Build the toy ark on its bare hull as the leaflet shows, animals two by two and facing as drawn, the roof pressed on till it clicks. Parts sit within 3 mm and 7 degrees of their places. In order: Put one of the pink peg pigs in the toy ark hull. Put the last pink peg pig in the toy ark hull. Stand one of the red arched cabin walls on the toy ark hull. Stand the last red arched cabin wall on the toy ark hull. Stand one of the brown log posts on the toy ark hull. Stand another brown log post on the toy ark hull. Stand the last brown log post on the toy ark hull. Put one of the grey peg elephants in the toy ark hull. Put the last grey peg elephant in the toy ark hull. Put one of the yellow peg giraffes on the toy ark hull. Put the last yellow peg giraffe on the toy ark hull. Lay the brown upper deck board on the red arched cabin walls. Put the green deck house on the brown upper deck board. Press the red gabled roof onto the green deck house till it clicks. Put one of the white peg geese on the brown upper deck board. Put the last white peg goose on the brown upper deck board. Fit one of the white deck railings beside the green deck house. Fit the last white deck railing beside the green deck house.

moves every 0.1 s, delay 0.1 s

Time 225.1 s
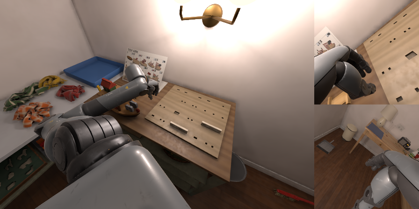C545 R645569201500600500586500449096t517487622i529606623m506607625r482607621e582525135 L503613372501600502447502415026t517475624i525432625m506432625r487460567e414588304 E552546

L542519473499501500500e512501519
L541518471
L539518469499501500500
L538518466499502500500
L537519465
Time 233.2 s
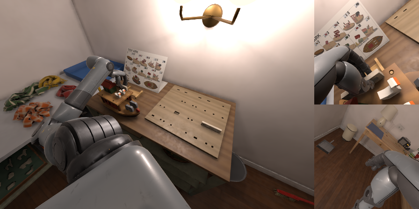C545 R645569201500600500586500449096t517487622i529606623m506607625r482607621e582526135 L447610400501600501446501416011t517467624i525439625m506439625r486458556e412589298 E552546

Lm500497500
Lt500502500r500501503
L500490500r500502506
L501479500r500502506
L512474500t500504500i500496500m500496500r500501506
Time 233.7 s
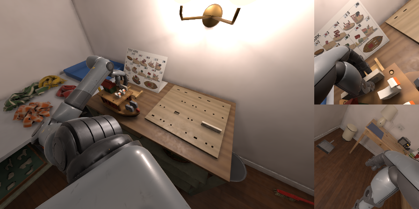C545 R645569201500600500586500449096t517487622i529606623m506607625r482607621e582525135 L447608400500600501446501416018t517470624i525436625m506436625r487459561e412588298 E552546

L527475501r500500504
L541485502r500500503
L550498502r500500502
L553505502
L553508501
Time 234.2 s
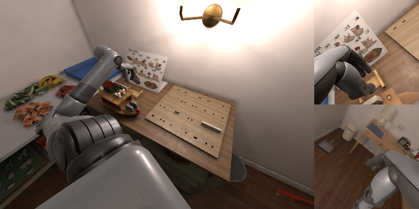C545 R645569201500600500586500449096t517487622i529606623m506607625r482607621e582526135 L466600401500600501446501416025t517474624i525432625m506432625r487460566e415585307 E552546

L552510499e509495518
L552510498
L553510496
L553511495
L552511493500501500500
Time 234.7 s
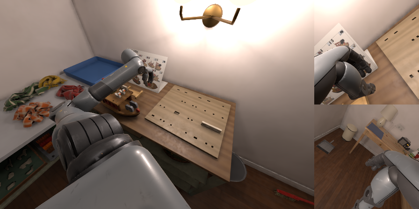C545 R645569201500600500586500449096t517487622i529606623m506607625r482607621e582526135 L492605400500600501446501416025t517474624i525432625m506432625r487460567e420583316 E552546

L552511491
L551511488
L550511485
L550510483
L549511481
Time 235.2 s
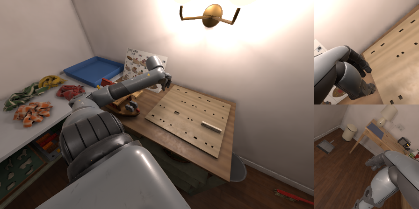C545 R645569201500600500586500449096t517487622i529606623m506607625r482607621e582526135 L523612394499600501446500416025t517474624i525432625m506432625r487460567e434583330 E552546

L548511478
L547511475
L546511472500501499500
L544511470
L542511469
